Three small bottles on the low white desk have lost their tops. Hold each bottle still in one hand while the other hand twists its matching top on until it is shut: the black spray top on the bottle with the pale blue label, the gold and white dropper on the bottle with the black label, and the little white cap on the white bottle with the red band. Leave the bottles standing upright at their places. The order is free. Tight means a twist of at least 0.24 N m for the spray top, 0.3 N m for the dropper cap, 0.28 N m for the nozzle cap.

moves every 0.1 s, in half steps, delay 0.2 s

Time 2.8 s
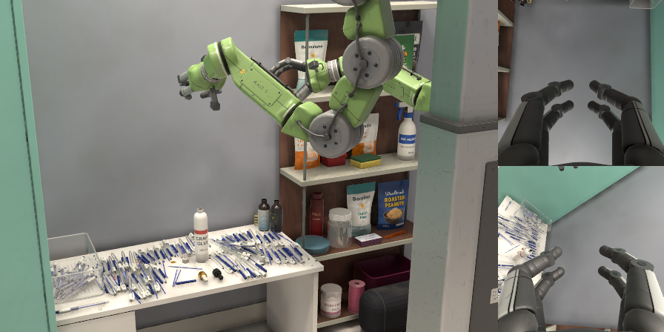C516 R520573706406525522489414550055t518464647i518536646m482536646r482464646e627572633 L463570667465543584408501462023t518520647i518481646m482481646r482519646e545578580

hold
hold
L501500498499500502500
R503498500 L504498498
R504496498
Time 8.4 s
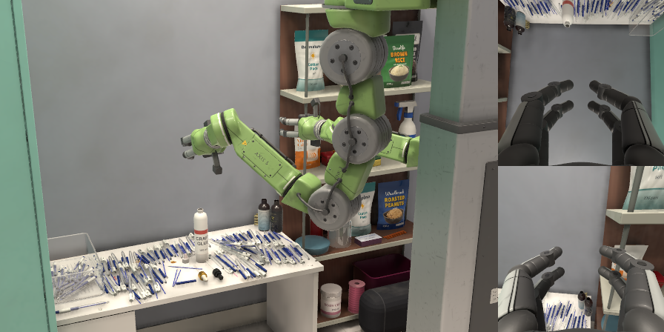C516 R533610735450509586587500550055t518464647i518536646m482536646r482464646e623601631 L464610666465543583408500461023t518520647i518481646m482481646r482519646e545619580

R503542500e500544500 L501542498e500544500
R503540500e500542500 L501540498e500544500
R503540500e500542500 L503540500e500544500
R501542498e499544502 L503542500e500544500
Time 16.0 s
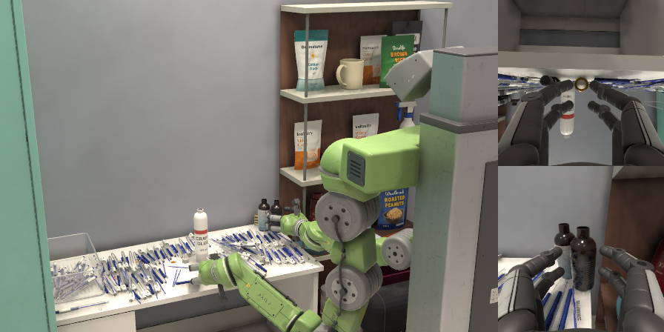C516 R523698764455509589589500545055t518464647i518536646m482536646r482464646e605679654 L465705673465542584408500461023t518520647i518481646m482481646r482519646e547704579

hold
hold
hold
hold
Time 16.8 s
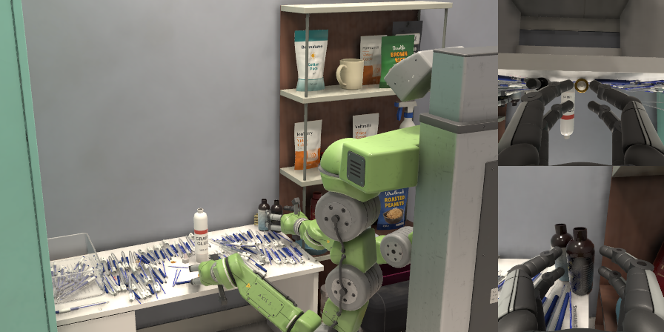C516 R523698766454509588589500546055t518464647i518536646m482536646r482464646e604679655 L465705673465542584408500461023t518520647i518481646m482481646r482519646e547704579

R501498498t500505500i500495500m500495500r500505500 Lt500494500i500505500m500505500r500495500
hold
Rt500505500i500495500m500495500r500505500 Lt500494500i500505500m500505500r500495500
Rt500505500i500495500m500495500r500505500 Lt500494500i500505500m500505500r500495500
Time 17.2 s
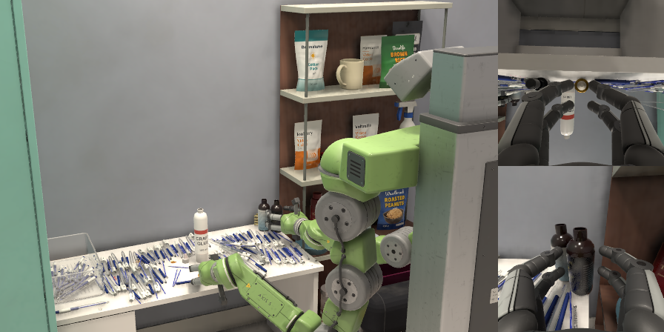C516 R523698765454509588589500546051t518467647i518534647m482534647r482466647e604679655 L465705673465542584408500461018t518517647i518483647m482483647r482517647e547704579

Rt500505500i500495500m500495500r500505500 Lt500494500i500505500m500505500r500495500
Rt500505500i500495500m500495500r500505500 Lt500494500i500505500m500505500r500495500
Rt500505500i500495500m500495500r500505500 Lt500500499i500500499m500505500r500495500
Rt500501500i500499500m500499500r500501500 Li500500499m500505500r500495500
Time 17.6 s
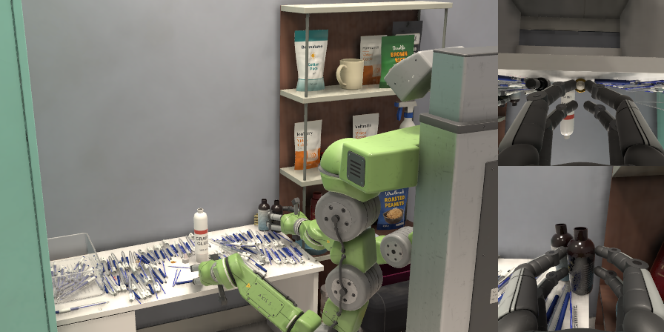C516 R523698765454509588589500546040t518473647i518528647m482528647r482472647e604679655 L465705673465542584408500461009t518511647i518486647m482488647r482512647e547704579

Rt500514495i500480493m500480493r500520493 Lm500505500r500495500
Rt500527488i500462482m500462482r500537482 Lt500492497i500511496m500508496r500492496
Rt500536482i500451472m500452472r500548472 Lt500479490i500529485m500525484r500475484
Lt500469481i500542471m500539469r500461469
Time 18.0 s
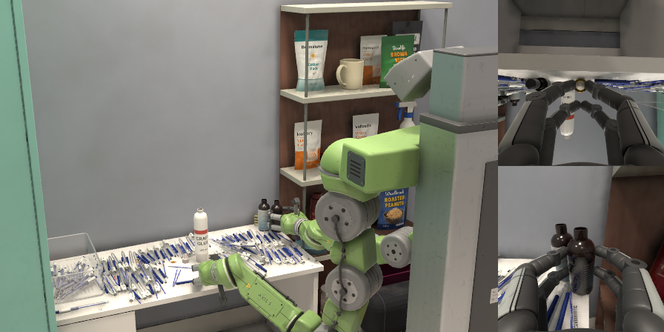C516 R523698765454509588589500546036t518475646i518526646m482526646r482474646e604679655 L465705673465542584408500461010t518512647i518486647m482493647r482507647e547704579

Rt500534483r500545474 Lt500467478i500545466m500541466r500459466
hold
hold
hold
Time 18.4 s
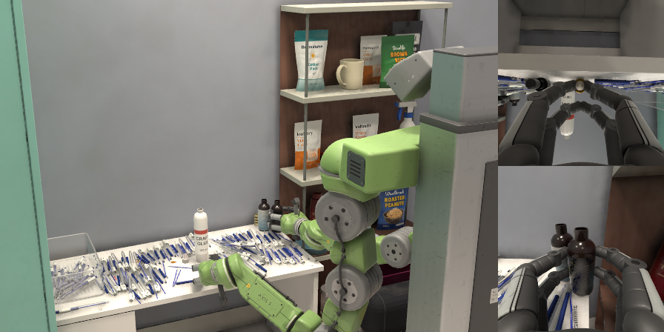C516 R523698765454509588589500546034t518476646i518526646m482526646r482476645e604679655 L465705673465542584408500461005t518508646i518488646m482495645r482505645e547704579

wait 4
R501492498 L501494498
R502482497 L501488498
R502474494 L501480498
R502474491 L501474498
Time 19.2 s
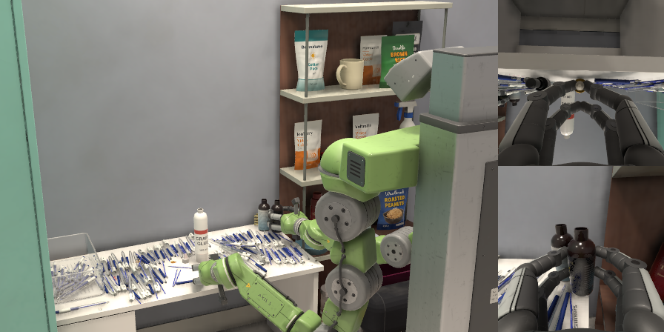C516 R523697765454509588589500546034t518476646i518526646m482526646r482476645e604679655 L465705673465542584408500461004t518508646i518488646m482495645r482505645e547704579

R501474483 L501466498
R499474474 L501460498
R500476467 L502454497
R500476464 L502454497
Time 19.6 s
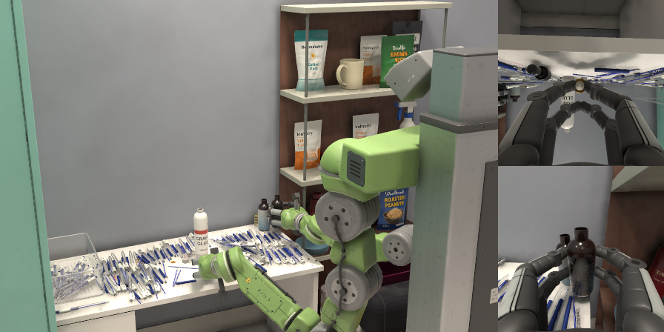C516 R523692763454509588589500546034t518476646i518526646m482526646r482476645e605676653 L465699672465542584408500461004t518508646i518488646m482495645r482505645e546704580

R498478463 L502462497
R498476463 L501480498
R499480472
hold
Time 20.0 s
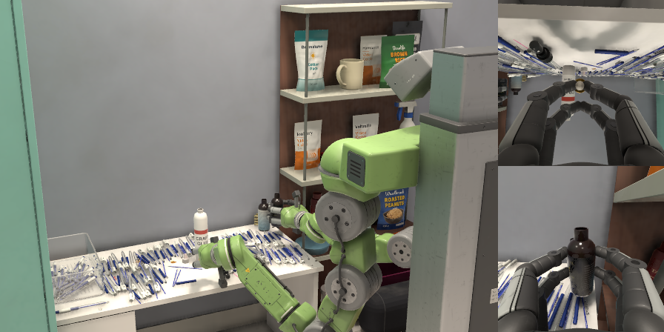C516 R522688756454509588589500546034t518476646i518526646m482526646r482476645e607676648 L465691672465542583408500461004t518508646i518488646m482495645r482505645e544703582

R501496496
hold
hold
hold
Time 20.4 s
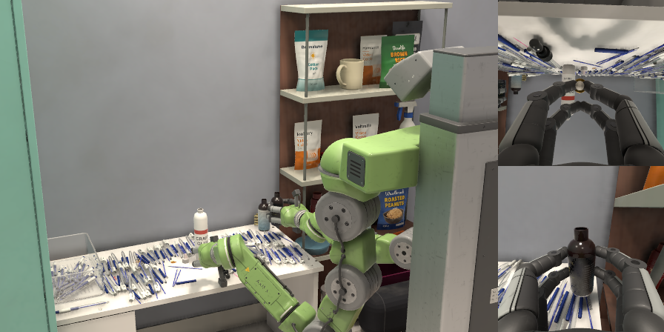C516 R522686753454509588589500546034t518476646i518526646m482526646r482476645e608675646 L465691672465542584408500461004t518508646i518488646m482495645r482505645e543703582

R488496466500496500500 L490474500504492475500
R476492429500492500500 L480452500508482450500
R471490410500490500500 L474438498509476436500
R471490412502490501500 L477444497507474435500
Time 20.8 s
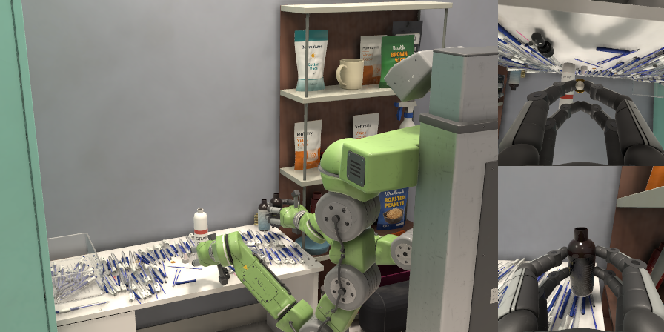C516 R520686748452509587588500548034t518476646i518526646m482526646r482476645e609675645 L464688672466544583410511458004t518508646i518488646m482495645r482505645e542702583

R469492413502490501500 L478444499506470436500
R469492413500490500500 L478448499503468440500
R466492416499488502500 L480450497502466441500
R464494419499488502500 L482452497502466441500
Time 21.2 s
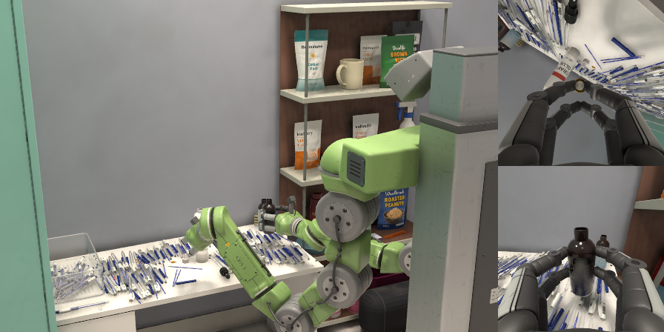C516 R515685732447508584585500553034t518476646i518526646m482526646r482476645e612677636 L460679672472553580429545446004t518508646i518488646m482495645r482505645e528695591

R457496422502488501500 L485454496502462441500
R452498425500486500500 L486458495501460443500
R444498432500484500500 L488462493499458446500
R437498437500482500500 L489462494499458449500
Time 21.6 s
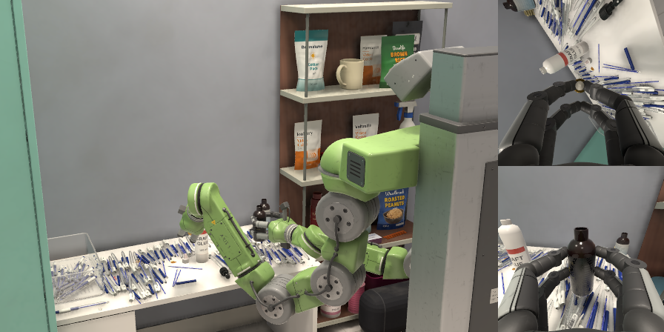C516 R505684713440509579580500561034t518476646i518526646m482526646r482476645e613678630 L456669671478563574474570433004t518508646i518488646m482495645r482505645e517686597

R433502439500480500500 L492466494498456450500
R432500440500480500500 L495470494499454452500
R433502443500480500500 L498472493498452453500
R435504447500482500500 L499474494497450455500
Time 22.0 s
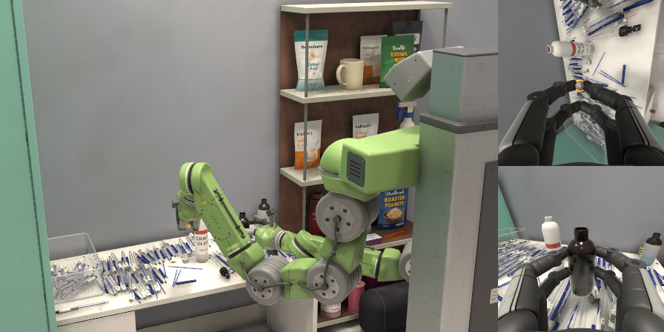C516 R492684700430509571571500570034t518476646i518526646m482526646r482476645e608677628 L453662669481572567521570431004t518508646i518488646m482495645r482505645e511675600

R435508453500484500500 L502476494497448458500
R438510460500486500500 L504480495498446460500
R441514465500486500500 L506482495498446463500e505464509
R443516469500488500500 L511482496497444465500e505464509
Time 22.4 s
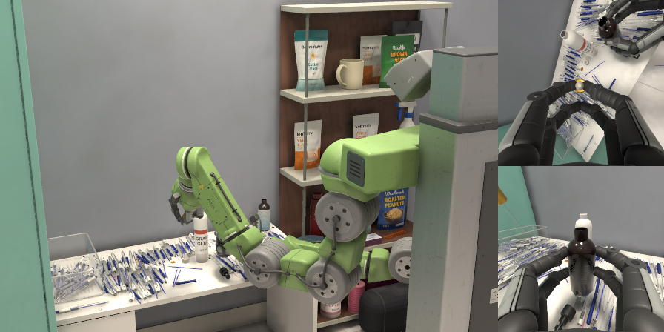C516 R480686691423509564564500577034t518476646i518526646m482526646r482476645e601676628 L453658668482578560559557443004t518508646i518488646m482495645r482505645e510665602

R445518473500490500500e473496502 L514484498498444466500e510468510
R445518476500492500500 L514488498499442469500
R453520479500492500500 L516490499499440472500
R462518484500492500500i500452472r500545475 L517492501501440473500
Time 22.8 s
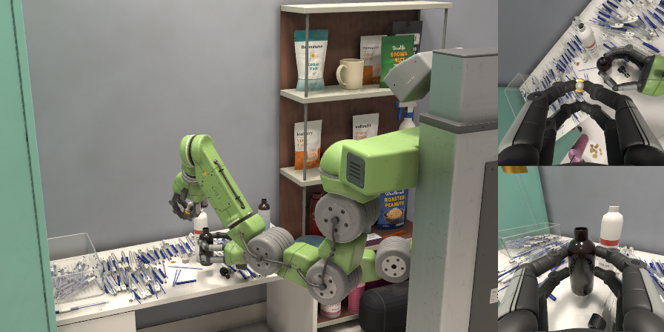C516 R467689684418509557557500582034t518476646i518526646m482526646r482476645e592675628 L454655667481584552588537472004t518508646i518488646m482495645r482505645e511657604

R480520490 L519494502501440476500
R489518494 L520494503503438477500
R497518498e494502501 L522496504503438480500e519486512
R500514500e494496501 L521496506503436480500e513494515
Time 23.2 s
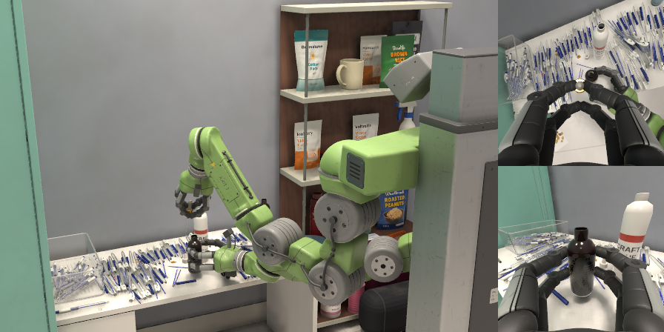C516 R459694681416509553553499585034t518476646i518526646m482526646r482476645e585675629 L458654667477588542597517517004t518508646i518488646m482495645r482505645e516652605

R503512500 L521498506505436484500e513496515
R503510500 L520498507505440486500
L514500505503462492500t500469480i500545466
hold
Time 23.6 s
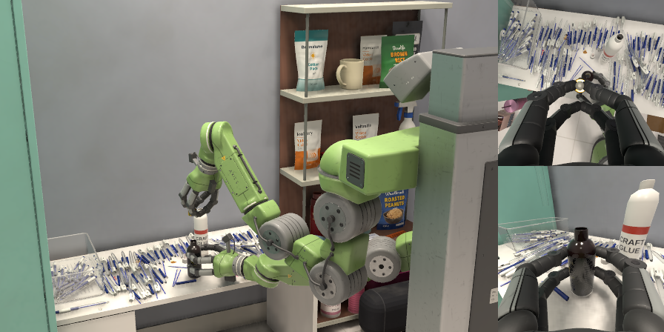C516 R458698681416509553553500585034t518476646i518526646m482526646r482476645e584675629 L461654668472590533581503559004t518508646i518488646m482495645r482505645e519649608

L501498498500498500500
hold
L502498501
L499502514
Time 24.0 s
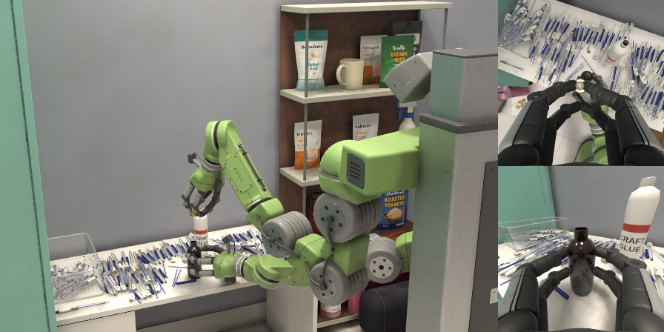C516 R458698680416509553553499585034t518476646i518526646m482526646r482476645e584676629 L462654669471591530574501568004t518508646i518488646m482495645r482505645e521648608

L496506528503500500500
L496510535
L494510534
L498510526
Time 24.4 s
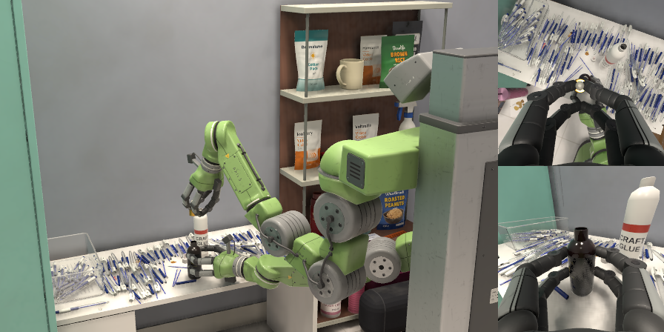C516 R458698681416509553553499585034t518476646i518526646m482526646r482476645e584676629 L462655671471591531574500568004t518508646i518488646m482495645r482505645e520649610

L498510516
L498512509
L498512503502498501500
L499508502e502502497
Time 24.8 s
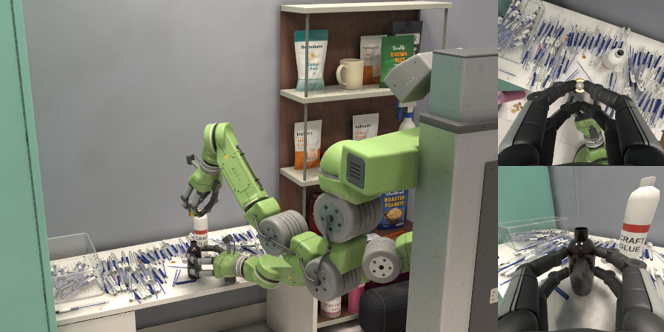C516 R458698681416509553553499585034t518476646i518526646m482526646r482476645e584676629 L461658677471591531574500568004t518508646i518488646m482495645r482505645e519649613

hold
hold
hold
L503502500500502497500
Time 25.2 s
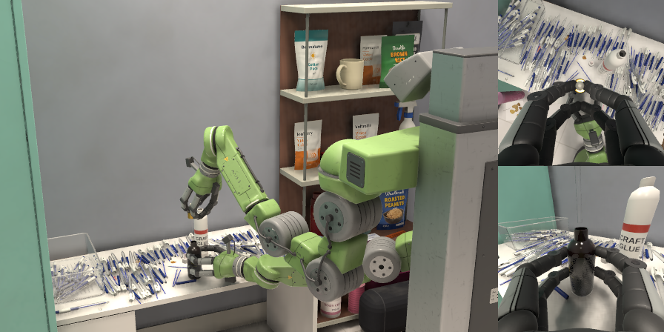C516 R458698680416509553553499585034t518476646i518526646m482526646r482476645e584676629 L460660678471590531573500568004t518508646i518488646m482495645r482505645e519650613

L504508498499502494500
L501512498
L501514498
L503518500
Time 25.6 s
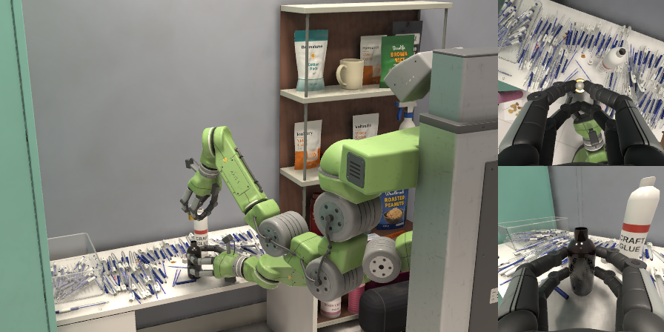C516 R458698681416509553553499585034t518476646i518526646m482526646r482476645e584676629 L460661678473591532574499568004t518508646i518488646m482495645r482505645e519650612

L503522500
L501530498
L501534498
L501538498
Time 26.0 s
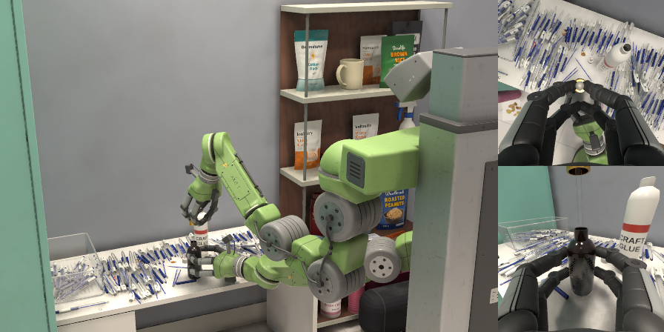C516 R458698681416509553553499585034t518476646i518526646m482526646r482476645e584676629 L460665678473591531574498568004t518508646i518488646m482495645r482505645e520652612

L503536500
L503532500
L503528500
L500522500
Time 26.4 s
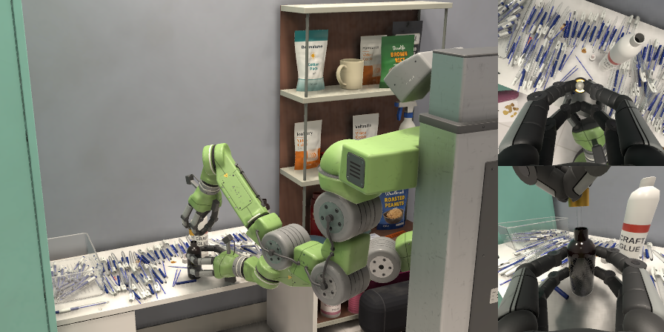C516 R458698681416509553553499585034t518476646i518526646m482526646r482476645e584676629 L461673678473591531574498568004t518508646i518488646m482495645r482505645e521657610

L500516500
Ri500452473m500452473r500546474 L501508498
hold
L501498498
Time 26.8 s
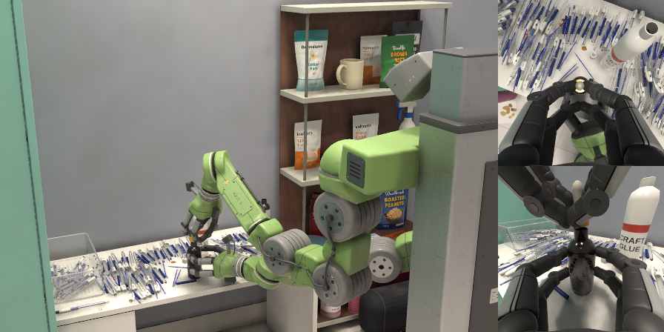C516 R458698681416509553553499585034t518476646i518526646m482526646r482476645e584676629 L460678678473591531574498568004t518508646i518488646m482495645r482505645e522661609

hold
hold
L502500501
L502502504
L502502504499496502500
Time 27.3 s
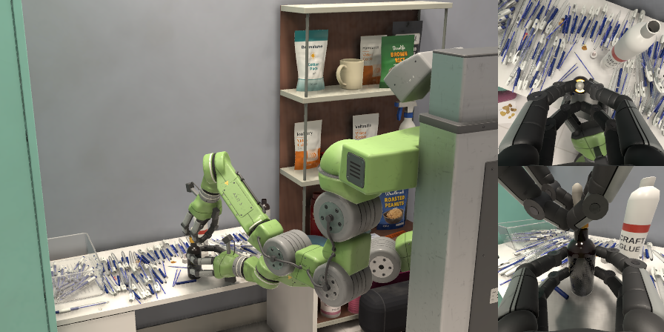C516 R458698680416509553553499585034t518476646i518526646m482526646r482476645e584676629 L460678677473591531574498568004t518508646i518488646m482495645r482505645e522661609

L503502502499490502500
L503504502502484501500
L505506504502480501500
L505510504500474500500
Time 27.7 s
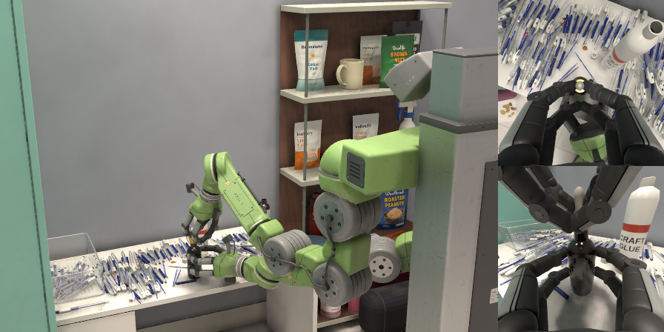C516 R458698681416509553553499585034t518476646i518526646m482526646r482476645e584676629 L460679678472591530572499569004t518508646i518488646m482495645r482505645e522661610

L505512504498472499500e506506512
L505512504498470499500
L505504504500472500500
L505502504500474500500
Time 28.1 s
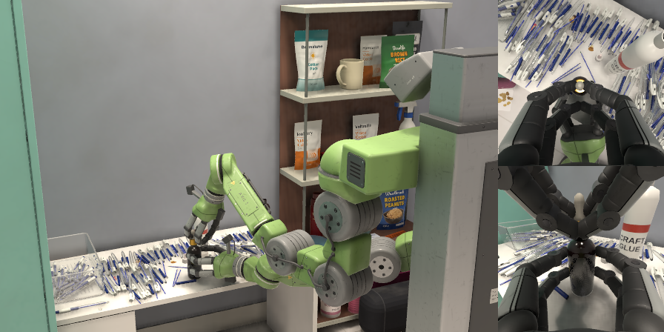C516 R458698681416509553553499585034t518476646i518526646m482526646r482476645e584676629 L461681679467591525559499581004t518508646i518488646m482495645r482505645e524662611

L503504502500480500500
L502504501499488502500
hold
L501504498500498500500
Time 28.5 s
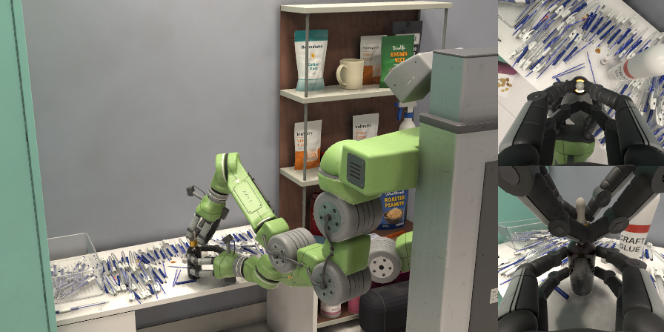C516 R458698680416509553553499585034t518476646i518526646m482526646r482476645e584676629 L461681680463591519543499590004t518508646i518488646m482495645r482505645e525661613

hold
hold
L500504497498512499500
L499504494498526499500
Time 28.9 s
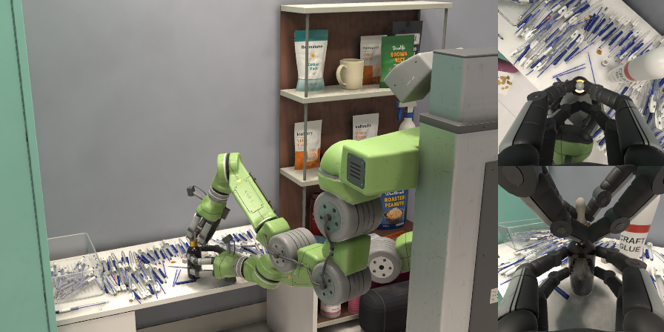C516 R458698680416509553553499585034t518476646i518526646m482526646r482476645e584676629 L461681680462591518541499591004t518508646i518488646m482495645r482505645e525661613

L497504490500546500500
L494504488500562500500
L491504488498570499500
L490504490498572499500
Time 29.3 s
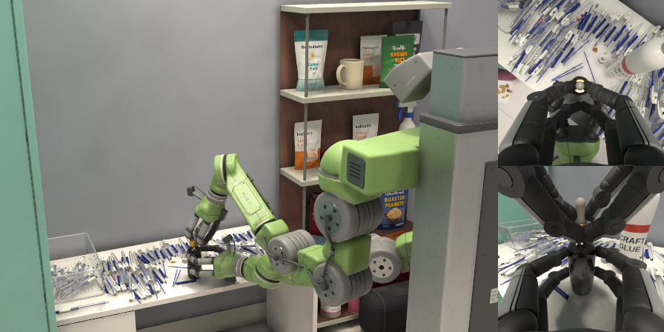C516 R458698680416509553553499585034t518476646i518526646m482526646r482476645e584676629 L461681679466591524556499583004t518508646i518488646m482495645r482505645e524662611

Re500498500 L489504491500574500500e465502490
L489504491500574500500e459498494
L488504493500574500500e456488502
L486504495498574499500e454478505
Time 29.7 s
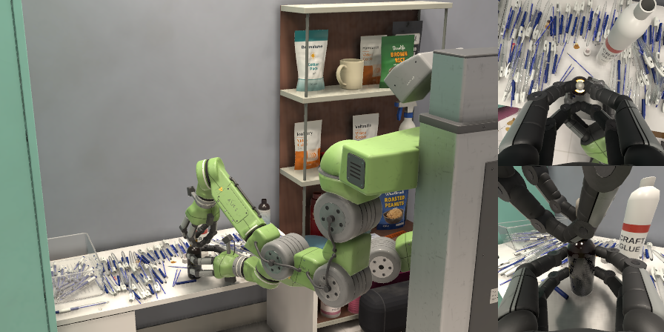C516 R458698681416509553553499585034t518476646i518526646m482526646r482476645e584676629 L460681678481591537589499546004t518508646i518488646m482495645r482505645e520663608

L485504496498574499500e450472509
L486504499500574500500
L486504502500574500500
L488504503500572500500
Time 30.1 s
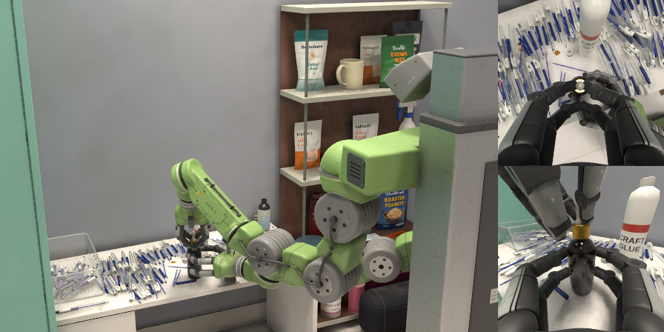C516 R458698681416509553553500585034t518476646i518526646m482526646r482476645e584675629 L457682677502591541600499497004t518508646i518488646m482495645r482505645e511659609

L489504504500572500500
L489504504500568500500
L495504504500546500500
hold
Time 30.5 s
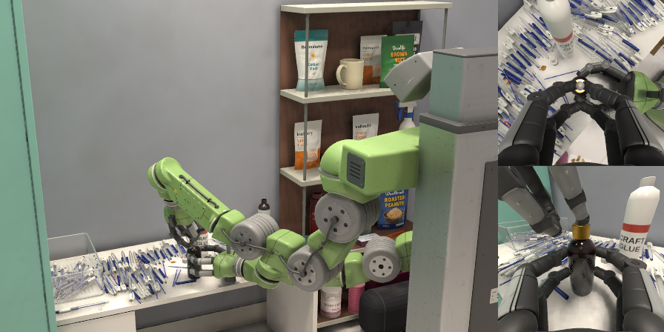C516 R458698681416509553553500585034t518476646i518526646m482526646r482476645e584675629 L455682677522591535586499449004t518508646i518488646m482495645r482505645e501650613

hold
hold
L500500500t500483491i500526486m500523486r500477486
L502498501t501500500i500501500m500501500r500499500
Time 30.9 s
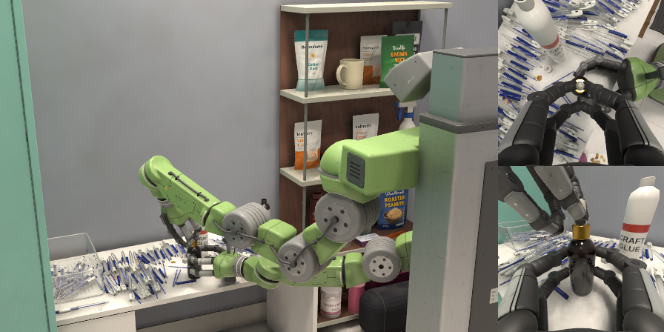C516 R458698681416509553553500585034t518476646i518526646m482526646r482476645e584675629 L454682678529591530574499433004t518508646i518488645m482495645r482505645e497645616

Lt500501500i500499500m500499500r500501500
L503498500499498502500t500501500i500499500m500499500r500501500
L505498496493478500500t500501499i500498500m500499499r500501499e514496495
L509498495487456500500t500502499i500498500m500498499r500502499
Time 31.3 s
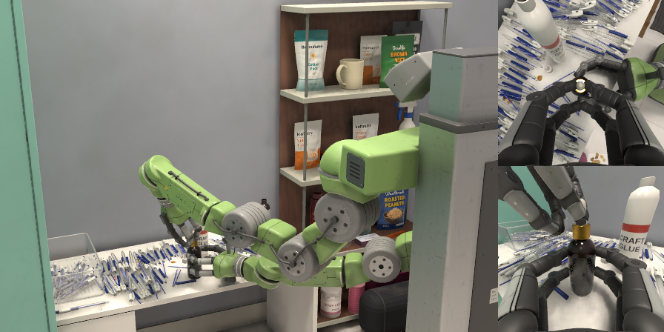C516 R458698681416509553553500585034t518476646i518526646m482526646r482476645e584675629 L454681678529591530574499433007t519510646i518487646m482494646r482506646e497645616

L512496494482438501500t500507499i500492500m500491500r500509500
L514496495477430500500t500508500i500490501m500490501r500510501
L515496497476422499500t500505501i500489502r500509502
L516492499474418501500i500498501m500495501r500505501
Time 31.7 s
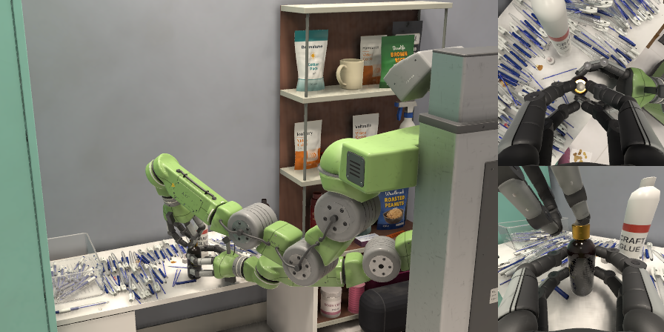C516 R458698680416509553553499585034t518476646i518526646m482526646r482476645e584675629 L455681677521593530589494455013t518514646i518485645m482490645r482510645e502645614

Re500512500 L516492502473416499500i500503500e526488515
L516492505473416499500e520482523
L515494507474418501500i500503500e515478527
L512492507477424500500i500502500e508478529
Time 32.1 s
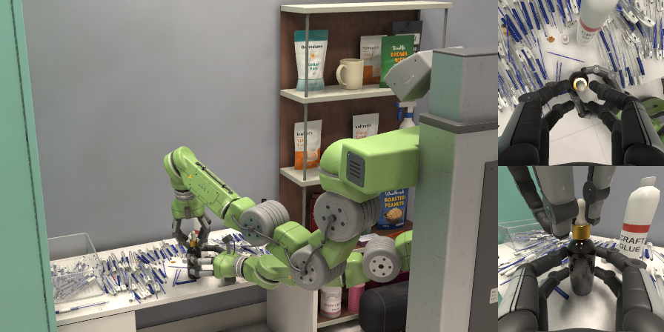C516 R458698680416509553553499585034t518476646i518526646m482526646r482476645e584676629 L458681677507598520599491512026t518519646i518478647m482482646r482518646e508643615

L511496509480432500500e502480530
L510496507483442499500e498482529
L506496505489464501500e498490519
hold
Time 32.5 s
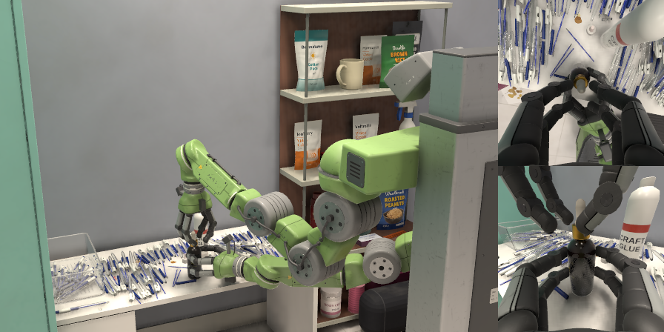C516 R458698681416509553553499585034t518476646i518526646m482526646r482476645e584676629 L460680678500600505578496562022t518519647i518481647m482482646r482519646e511639621

L501498498500498500500
hold
hold
Lt500497500i500503500m500502500r500498500
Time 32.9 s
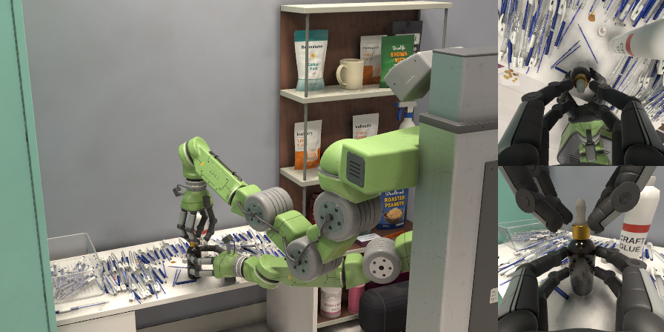C516 R458698681416509553553499585034t518476646i518526646m482526646r482476645e584676629 L460680678500600500567500574022t518519647i518481647m482482646r482519646e510638623

Lt500495500i500505500m500504500r500496500
L503498500t500495500i500505500r500496500
Lt500495500i500505500m500504500r500496500
Lt500495500i500505500m500504500r500496500
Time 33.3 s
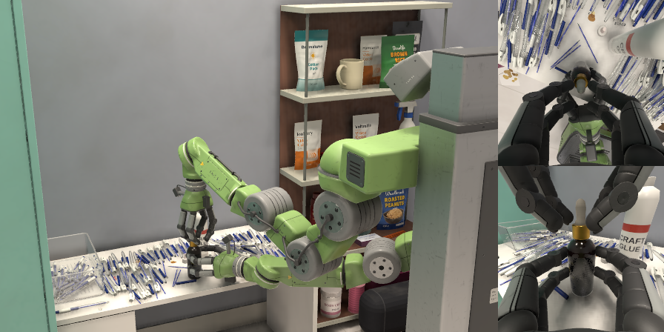C516 R458698681416509553553499585034t518476646i518526646m482526646r482476645e584676629 L460680678500600500567500574017t518516647i518483647m482483646r482517646e510638623

L501498498500504500500t500495500i500505500m500504500r500496500
L500498497500520500500t500501500i500500499m500504500r500495500
L496500495500540500500t500501499i500500499m500504500r500495500
L493502492500568500500m500504500r500495500
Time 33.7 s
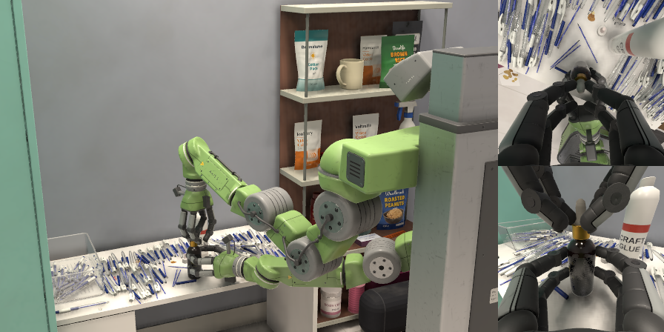C516 R458698681416509553553499585034t518476646i518526646m482526646r482476645e584676629 L461680678500600500568500573009t518511647i518486648m482488646r482512646e510637623

L489502491500592500500m500504500r500495500
L485502493500606500500m500505500r500496500
L485502496500610500500t500494498i500510496m500509496r500491496
L486502499500612500500t500491496i500514494m500512493r500488493e486502505
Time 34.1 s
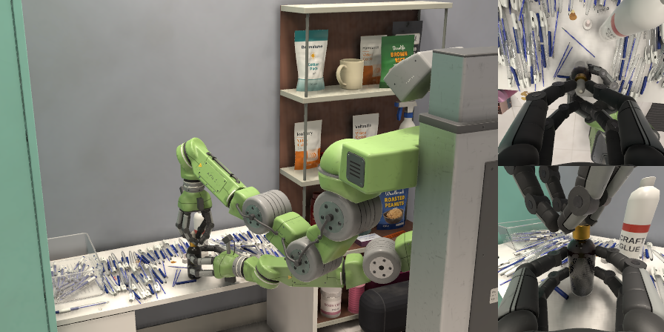C516 R458698681416509553553499585034t518476646i518526646m482526646r482476645e584676629 L459680677500600500589500546011t519513646i518486647m482492646r482507647e509640623

L486502502500614500500t500493498i500511496m500509495r500490495e488494506
L485502506500614500500t500492497i500513495m500510495r500490495e485496509
L488500509500614500500i500514495m500511495r500489495e486498512
L489502511500614500500t500491496i500515494m500513494r500487494e487496513
